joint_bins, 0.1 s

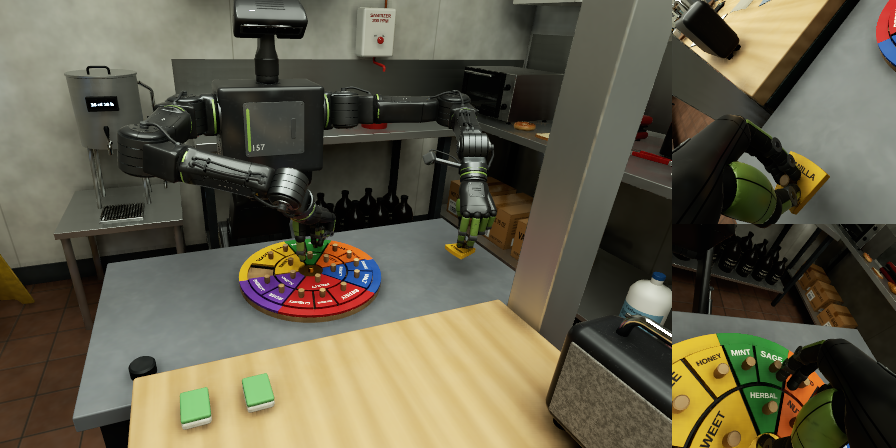R joints 90 20 -99 82 134 -73 -85, 407 7 52, -5 6 -100, -72 69 8, 56, tips 15 11 124, 24 82 125, 6 80 125, -10 41 61, -21 39 54. L joints 98 73 -104 101 88 -44 6, 518 340 74, 4 -2 -100, -91 41 -5, 3, tips 16 -37 124, 24 -52 125, 6 -57 125, -10 -42 56, -22 -41 51. Torso joints 389. Base. Camera 1225 -246 522, -84 32 -43, 34 94 3

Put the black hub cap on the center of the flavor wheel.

129 132 129 129 128 129 131 155 128 128 128 128 128 128 128 128 128 128 128 129 128 128 128 127 122 129 138 117 127 144 0 128 128 128 128 128 128 128 128 128 127 127 127 128 128 128 128 128 128 128
